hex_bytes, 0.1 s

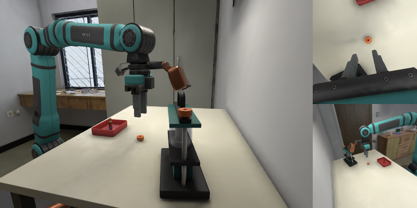R -55 138 515, -1 100 0, 33 1 94, 37. Camera 1090, 0 22 98, 100 2 0

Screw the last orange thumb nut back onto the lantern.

80B81A881801802782A9D
